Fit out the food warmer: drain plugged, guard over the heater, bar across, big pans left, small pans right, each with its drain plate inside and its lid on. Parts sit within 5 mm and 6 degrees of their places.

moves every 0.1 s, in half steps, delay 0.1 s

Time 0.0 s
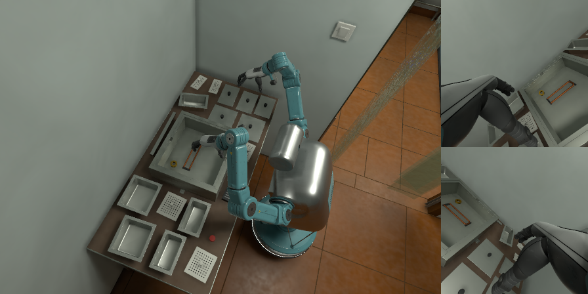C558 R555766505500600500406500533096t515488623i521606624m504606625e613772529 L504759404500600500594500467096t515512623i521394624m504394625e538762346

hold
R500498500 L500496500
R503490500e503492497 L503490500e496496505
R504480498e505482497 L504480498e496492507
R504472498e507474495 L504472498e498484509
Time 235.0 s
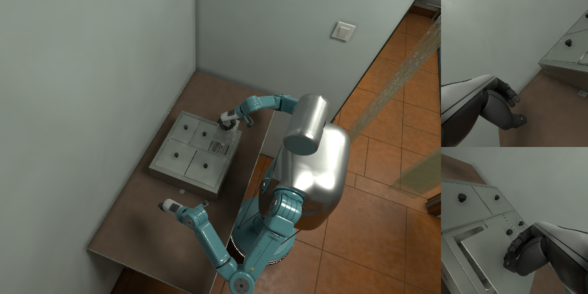C558 R526805466499600500401499511014t515530624i521559625m504558625e603792505 L464803354482598510586520453028t515475625i522431625m504431626e537781282

R486528458
R495532485
hold
R501504498
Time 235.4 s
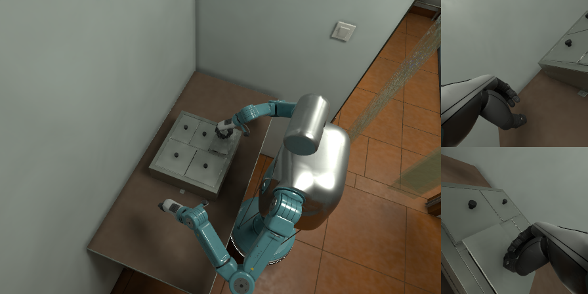C558 R524810458500600500401500510014t516530624i521559625m504557625e596797498 L464803354482598510586521453028t515475625i522431625m504431626e537781282

hold
hold
hold
R502516501498500493500
R503532503499500486500
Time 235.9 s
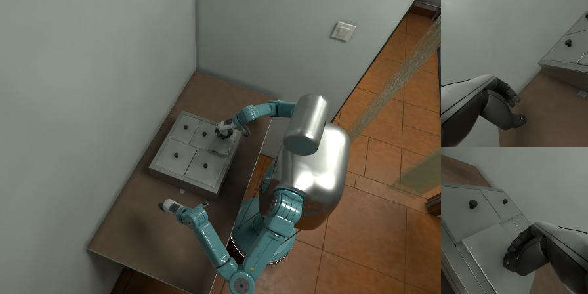C558 R524810458500600500401500510014t516530624i521559625m504557625e596797498 L464803354482598510586521453028t515475625i522431625m504431626e537781282

R503532503499500489500
R502524501500500494500
R498514499
R494506498
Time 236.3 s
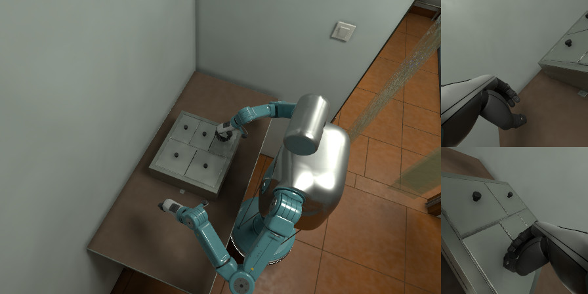C558 R524817458507600499401507510014t516530624i521559625m504557625e597798497 L464803354482598510586521453028t515475625i522431625m504431626e537781282

R493504496
R493504496
R497502497500500506500
R503502500499500510500
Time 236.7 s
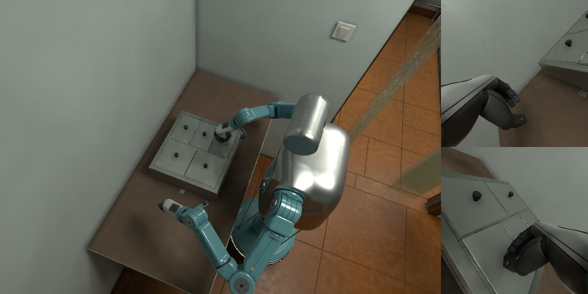C558 R523817457507600499401507510014t516529624i521559625m504557625e596798496 L464803354482598510586521453028t515475625i522431625m504431626e537781282

R504504501499500510500
R504504501499500507500t501515496i499489496m500497499
R503502500499500504500
R500502500
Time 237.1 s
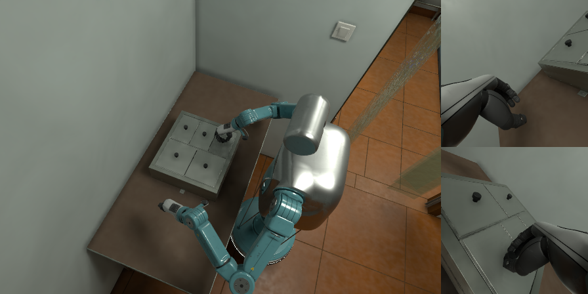C558 R524818457500600499401500510014t516529624i521559625m504557625e600799497 L464803354482598510586521453028t515475625i522431625m504431626e537781282

R500502500
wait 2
Rt500508498i499494498m500498499
R500500500t501500500i500499500m500499500
Rt500499500i500501500m500501500
R500498500t500499500i500502500m500502500
R500492500t500498500i500502500m500503500
R500482500t500497500i500503500m500503500
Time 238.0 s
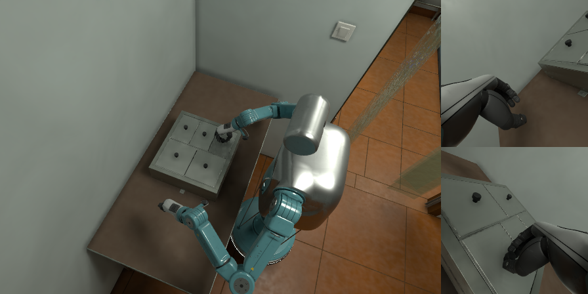C558 R524818457500600498401500510017t516527625i521561626m504559625e601799497 L464803354482598510586521453028t515475625i522431625m504431626e537781282

R500474500t500493500i500509500m500511500
R500466500t500488500i500514500m500516500
R500456500t500485500i500517500m500518500
R500446500t500486500i500515500m500516500
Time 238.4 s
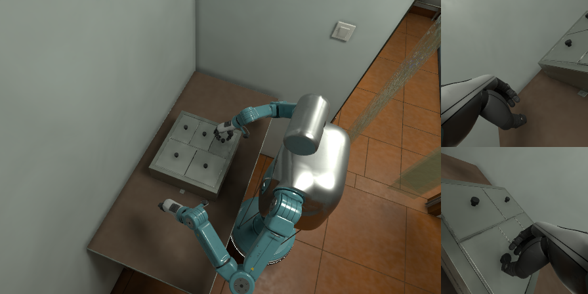C558 R524813457500600498401500510034t516521625i521570626m504569625e598798498 L464803354482598510586521453028t515475625i522431625m504431626e537781282

R499428502t500492500
R498416509e447460518
R494422540498500499500e474432551
R497440574497500495500m500501500e510424567
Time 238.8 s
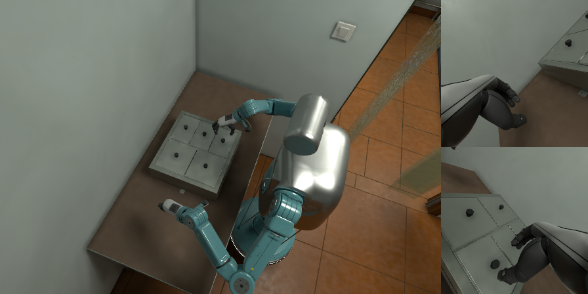C558 R523798458500600498401500510062t515508625i521585626m504585625e589792499 L464803354482598510586521453028t515475625i522431625m504431626e537781282

R524458579e545444561
R552474559500500500500
R562484533502500504500
R552490516503500503500
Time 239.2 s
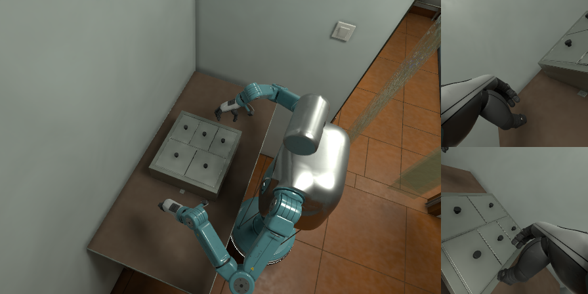C558 R528789472501600497401502510062t515508625i521585626m504585625e597781512 L464803354482598510586521453028t515475625i522431625m504431626e537781282

R530494508
hold
R500500500
R500502500500500500500
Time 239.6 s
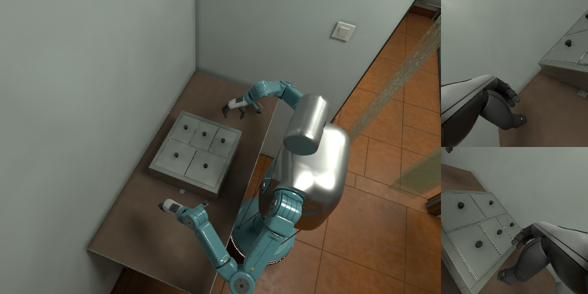C558 R535787474500600498401500510062t515508625i521585626m504585625e604779515 L464803354482598510586521453028t515475625i522431625m504431626e537781282

hold
R500500500
hold
hold
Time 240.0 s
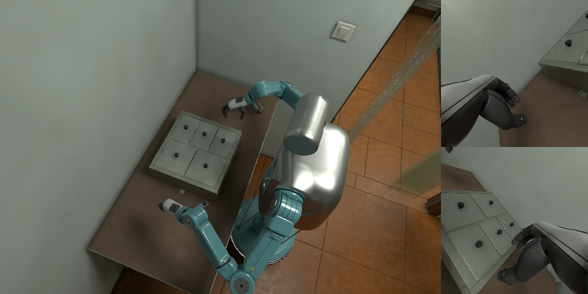C558 R535787474500600498401500510062t515508625i521585626m504585625e604779515 L464803354482598510586521453028t515475625i522431625m504431626e537781282

hold
hold
hold
hold
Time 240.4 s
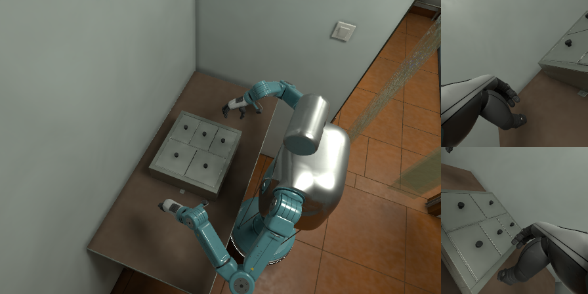C558 R535787474500600498401500510062t515508625i521585626m504585625e604779515 L464803354482598510586521453028t515475625i522431625m504431626e537781282

hold
hold
hold
hold
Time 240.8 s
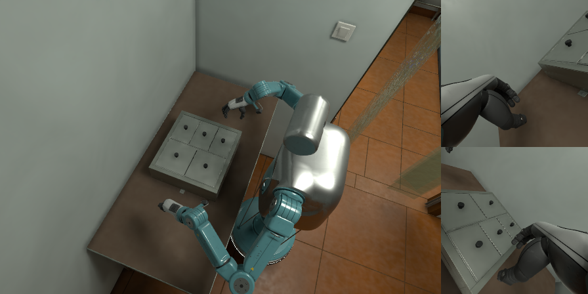C558 R535787474500600498401500510062t515508625i521585626m504585625e604779515 L464803354482598510586521453028t515475625i522431625m504431626e537781282

done
